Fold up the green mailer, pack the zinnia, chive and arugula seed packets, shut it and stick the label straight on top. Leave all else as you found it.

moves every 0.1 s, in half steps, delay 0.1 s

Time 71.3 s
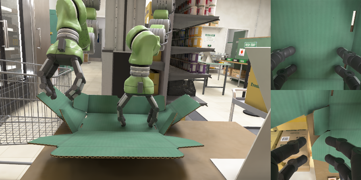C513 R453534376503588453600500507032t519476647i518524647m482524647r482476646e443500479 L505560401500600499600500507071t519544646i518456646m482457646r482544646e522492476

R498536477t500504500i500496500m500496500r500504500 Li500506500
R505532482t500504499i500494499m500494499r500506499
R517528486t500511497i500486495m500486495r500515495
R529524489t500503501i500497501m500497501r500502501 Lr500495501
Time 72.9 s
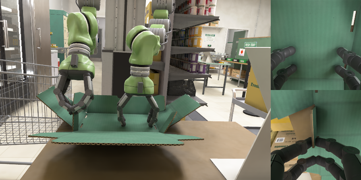C513 R462543373503587451600500507000t519492644i518505643m482505643r482495643e446501479 L505560401500600499600501507071t519544646i518457646m482457646r482544646e522491476

R499494534492500500500
R499498540490500498500
R497506544492498500500
R499514545492500500500 Lr500493501
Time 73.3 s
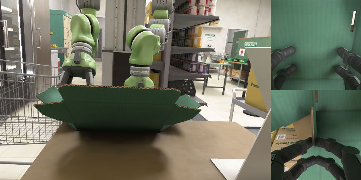C513 R462541380504583444600500507000t518492644i518505643m482505643r482495643e445508490 L505560401500600499600501507071t519544646i518457646m482457646r482544646e522491476

R497520544492500500500
R499526542492500500500
R498530538494500500500
R498532535494500500500 Li500508501
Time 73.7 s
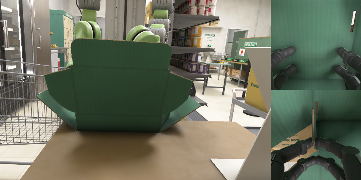C513 R461543389504578438600500507000t518492644i518505643m482505643r482495643e443513501 L505560401499600499600501507071t519544646i518456646m482457646r482544646e522491476

R499530528494500500500 Lr500493502
R498528521 L503520509t500497500i500507500m500503500r500494501
R500522511500500500500 L502486514i500506500m500505500r500494500
L504442521t500490499i500515498m500514498r500485498
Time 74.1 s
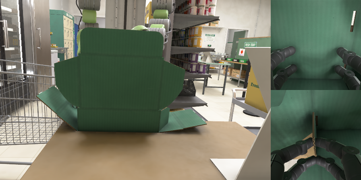C513 R461546394505576435600500507000t518492644i518505643m482505643r482495643e441516508 L505560401500600499600500507068t519542646i518458647m482458646r482542647e522492477

L504402521t500482497i500524495m500526495r500475495
L508394526t500479496i500526494m500528494r500473494
L519404529t500501501i500497502m500497502r500503502
L531418523t500506503i500489504m500488504r500511504
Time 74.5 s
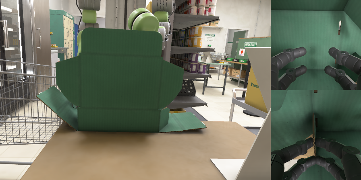C513 R461546394505576435600500507000t518492644i518504643m482505643r482495643e441516508 L506542406500600499600500506024t519523643i518483642m482484642r482517642e523489482

L545450515m500486504
L558482506t500499501i500497501m500497501r500503501
L576506496t500497500i500501500m500501500r500499500
L582514491m500502500
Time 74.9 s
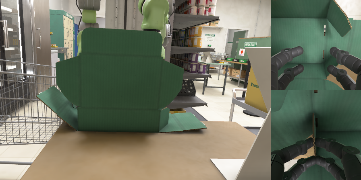C513 R461546394505576435600500507000t518492644i518504643m482505643r482495643e441516508 L514534408500600500600500506045t519531647i518470647m482470647r482530647e526487483

L557512493
hold
hold
hold
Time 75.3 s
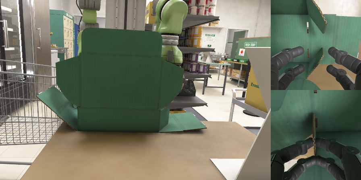C513 R461546394505576435600500507000t518492644i518504643m482505643r482495643e441516508 L526536407499600500600501506041t519529647i518471647m482472647r482528647e531488482

hold
L501500501
hold
L500520500
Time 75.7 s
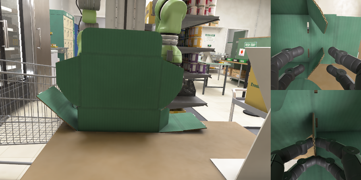C513 R461546394505576435600500507000t518492644i518504643m482505643r482495643e441516508 L526536407500600500600500506041t519529647i518471647m482472647r482528647e531488482

L496554496500498500500
Rt501518491i499476486 L494570497
Ri499476486 L493564498
Ri499476486 L484542498
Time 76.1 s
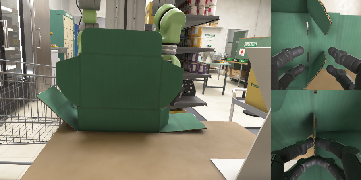C513 R461546394505576435600500507000t518492644i518504643m482505643r482495643e441516508 L525545406500600501600500507041t519528647i518471647m482472647r482528647e531492482

Ri499476486 L472518499
Ri499476486 L463502499
Ri499476486 L460498499
Ri499476486 L483498500
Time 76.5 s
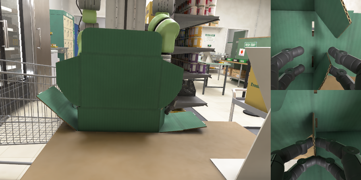C513 R461546394505576435600500507000t518492644i518504643m482505643r482495643e441516508 L519550406500600500600500507041t519528647i518471647m482472647r482529647e528493482

Ri499476486 L520500503r500499499e510510502
Ri499476486 L545500507
Ri499476486 L554500507
Ri499476486 L539498521
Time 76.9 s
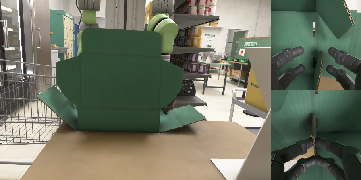C513 R461546394505576435600500507000t518492644i518504643m482505643r482495643e441517508 L523550407500600500600500507041t519528647i518471647m482472647r482528646e531495483

Ri499476486 L517500544t500499500r500501501
Ri499476486 L493498542t500498500i500501500m500501500r500499501
Ri499476486 L481496518t500493498i500510498m500510498r500491498
Ri499476486 L476494495t500497500i500503500m500503500r500497500
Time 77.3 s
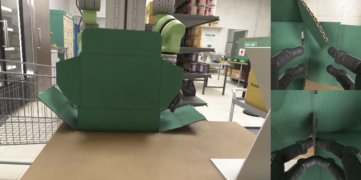C513 R461546394505576435600500507000t519492644i518504643m482505643r482495643e441517508 L527550413500600500600500507040t519528647i518472647m482472647r482528647e532498489

Ri499476486 L476496489i500504500m500504500r500495500
Ri499476486 L482496492t500499500i500501500m500501500r500499500
Ri499476486 Lt500490497i500515496m500515496r500485496
Ri499476486 Lt500480493i500527489m500527489r500474489
